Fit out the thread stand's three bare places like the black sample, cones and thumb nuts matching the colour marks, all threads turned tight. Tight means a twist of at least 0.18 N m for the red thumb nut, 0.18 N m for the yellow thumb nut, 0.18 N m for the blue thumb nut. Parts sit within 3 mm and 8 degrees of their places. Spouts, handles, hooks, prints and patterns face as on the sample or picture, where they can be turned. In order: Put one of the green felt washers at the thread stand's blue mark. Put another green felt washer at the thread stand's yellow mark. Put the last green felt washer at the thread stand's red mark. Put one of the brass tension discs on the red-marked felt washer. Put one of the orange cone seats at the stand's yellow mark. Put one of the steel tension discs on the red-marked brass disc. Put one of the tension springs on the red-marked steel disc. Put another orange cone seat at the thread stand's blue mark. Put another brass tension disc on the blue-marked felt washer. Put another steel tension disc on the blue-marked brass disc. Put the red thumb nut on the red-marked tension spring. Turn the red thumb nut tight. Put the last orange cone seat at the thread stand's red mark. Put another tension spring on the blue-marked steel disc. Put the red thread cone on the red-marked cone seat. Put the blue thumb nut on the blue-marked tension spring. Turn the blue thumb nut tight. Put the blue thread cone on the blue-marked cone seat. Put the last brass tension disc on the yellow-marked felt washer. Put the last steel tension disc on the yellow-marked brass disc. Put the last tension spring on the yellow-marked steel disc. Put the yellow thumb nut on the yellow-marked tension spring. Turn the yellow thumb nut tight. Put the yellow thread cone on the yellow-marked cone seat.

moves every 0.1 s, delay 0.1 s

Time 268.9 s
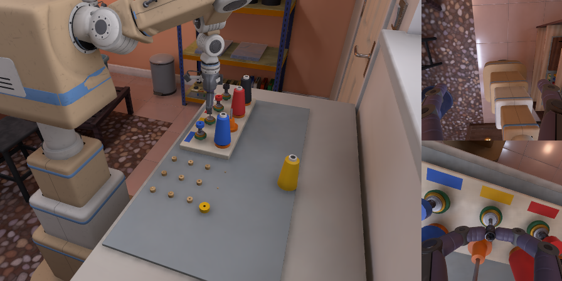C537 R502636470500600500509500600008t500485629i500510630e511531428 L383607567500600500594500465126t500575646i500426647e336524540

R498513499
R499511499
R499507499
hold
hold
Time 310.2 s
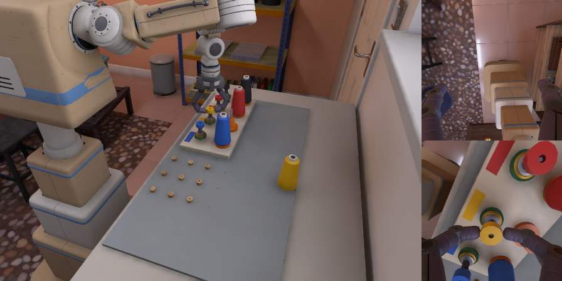C537 R502637469500600500599500511027t500477630i500521631e514540425 L383607567500600500594500465126t500575646i500426647e336524540

R499498499500525500500t500502499i500497498
R499498498500543500500t500507497i500491495
R498498498500550500500t500511495i500485491
R498498498500551500500t500511495i500484491
R498498499500552499500t500511496i500484492e501503500
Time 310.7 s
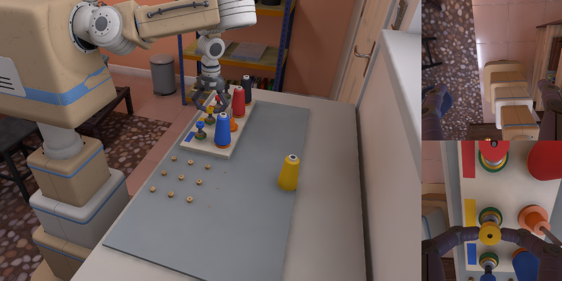C537 R502637469499600500590500457021t500479629i500516629e514541424 L383607567500600500594500465126t500575646i500426647e336524540

R498498499500552499500i500484492
R498498499500552500500t500511495
R498498499500552500500
R498499499500552500500i500483491
R498498499500552500500
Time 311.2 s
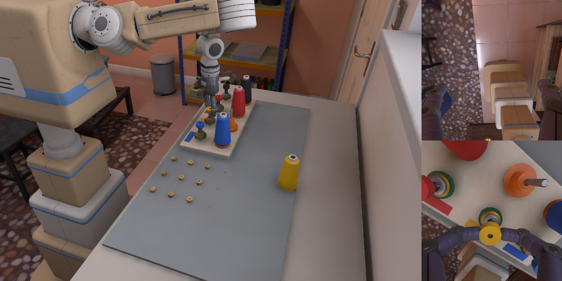C537 R502637469500600500514500401020t500480629i500516629e514542423 L383607567500600500594500465126t500575646i500426647e336524540

R498498499500551500500
R499499499500552500500e500502503
R499498499500552500500
R499498499500553500500
R499499499499552500500
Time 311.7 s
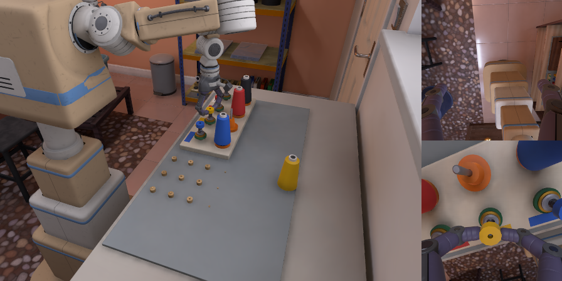C537 R502637469500600501420500441020t500480629i500516629e515543423 L383607567500600500594500465126t500575646i500426647e336524540

R499498499499552500500
R499498499500551500500e500501502
R499499499500552500500
R499499499500552500500
R499498499500552500500
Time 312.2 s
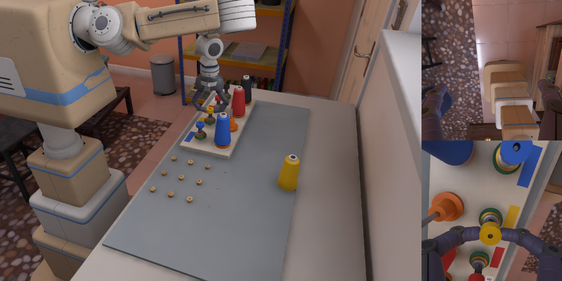C537 R502638470500600500403500524020t500480629i500516630e515543424 L383607567500600500594500465126t500575646i500426647e336524540

R499498499500551500500e500502503
R499499498500551500500
R499498498500552500500
R499498498500551500500
R499499498500542500500
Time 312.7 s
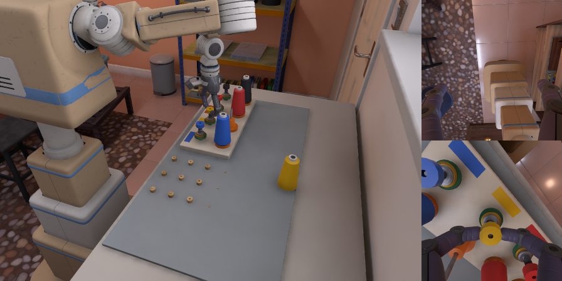C537 R502637470500600500467500594020t500480629i500516630e515544424 L383607568500600500594500465126t500575646i500426647e336524540

R499498498500534500500
R499498498500530500500
R499499498500529500500e500503502
R498499498500529500500
R499498498500529500500
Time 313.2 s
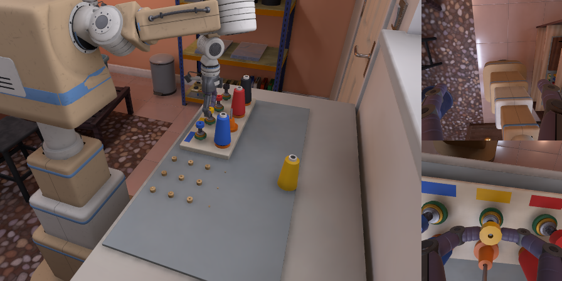C537 R502638470500600500532500595020t500480629i500516630e515544424 L383607567500600500594500465126t500575646i500426647e336524540

R499498498500529500500
R498499498500529500500
R498499499500529500500
R499498498500527500500
R499498498500517500500
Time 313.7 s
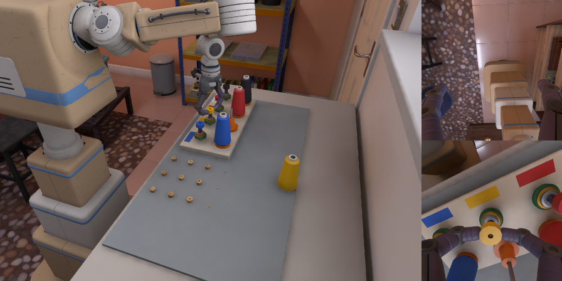C537 R502638470500600500580501560020t500480629i500516630e515545423 L383607567500600500594500465126t500575646i500426647e336524540

R498499499500506500500
hold
hold
R498498499500498500500t500508497i500487494
R498498499500495500500t500503499i500495498
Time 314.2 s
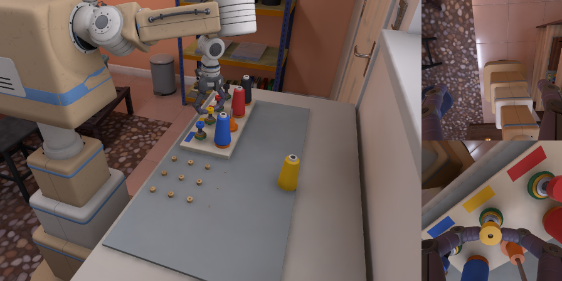C537 R502638470499600500585501553020t500480629i500516630e515545423 L383607567500600500594500465126t500575646i500426647e336524540

R498498499500492500500t500499500i500501500
R498499499500486500500t500497500i500503500e501502501
R498499500501472499500t500495500i500504500
R498499500501459500500t500493501i500507500
R499498500500453500500t500497500i500507500
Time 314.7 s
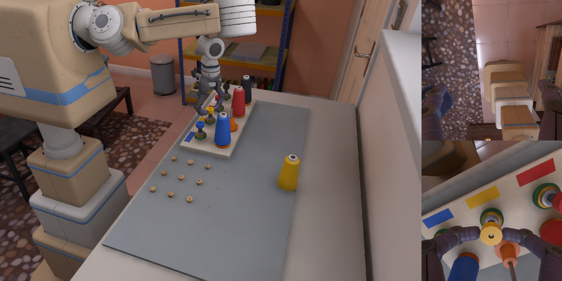C537 R502638470500600500569500573026t500477629i500520630e515545423 L383607567500600500594500465126t500575646i500426647e336524540

R499498500500452499500t500499500i500505500
R498498500500452500500t500501500i500501500
R498498499500453500500
R498498499500451500500e500501503
R498498499500455500500
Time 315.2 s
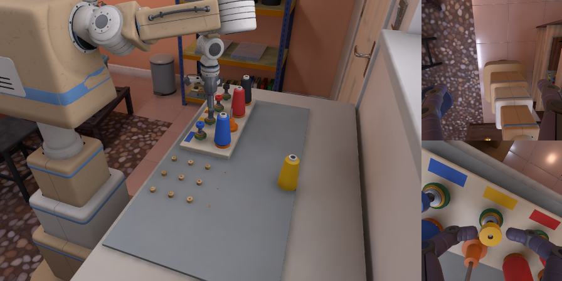C537 R502638470500600500477500597035t500474630i500526630e515544424 L383607567500600500594500465126t500575646i500426647e336524540

R499498499500472500500
R499498499
hold
hold
Rt500505500i500495500
R499498499500501500500
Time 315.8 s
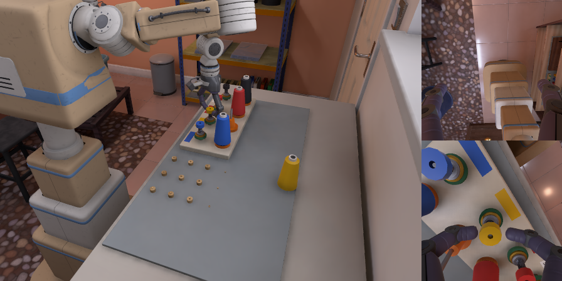C537 R502638470500600500446500584035t500474630i500525630e515544424 L383607567500600500594500465126t500575646i500426647e336524540

R499498499500502500500
R498498499500503500500t500503500i500495500
R498498499500504500500t500497500i500495500
R499498499500507499500
R499499499500516499500t500501499i500498499
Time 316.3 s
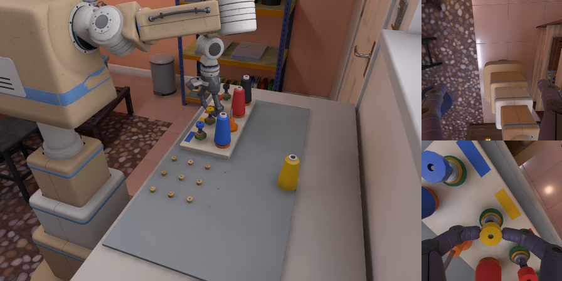C537 R502637470500600499449500586024t500478630i500519630e515544424 L383607567500600500594500465126t500575646i500426647e336524540

R499499499500525500500t500507497i500492496
R500498499500528500500t500511495i500486492
R500498499500529500500t500512494i500483490
R500498500500529500500t500510495
R501498499500529500500t500511495i500482490
